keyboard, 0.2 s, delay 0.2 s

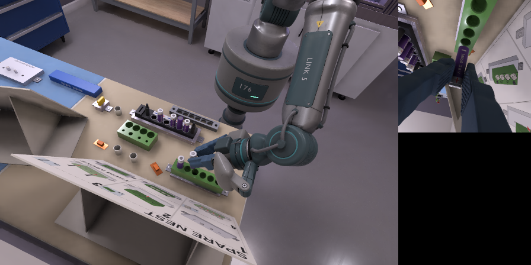R 61 489 280, -63 74 24, -36 0 -93, 16. Base. Camera 605, 11 79 61, 99 -14 0

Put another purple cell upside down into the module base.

> d7 r2 s3 k3 l8 x6
